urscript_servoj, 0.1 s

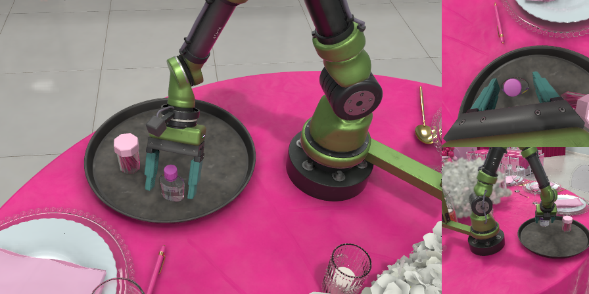R joints 41 22 -17 135 54 48 26, 264 -189 798, 47 23 -85, 45 -89 0, 71. Camera 638 221 1475, -55 -43 -72, -64 77 2
servoj([0.7092, 0.3840, -0.2906, 2.3523, 0.9450, 0.8413, 0.4612])
rq_move(61)

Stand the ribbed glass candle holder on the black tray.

servoj([0.7090, 0.3836, -0.2907, 2.3522, 0.9445, 0.8413, 0.4626])
rq_move(38)
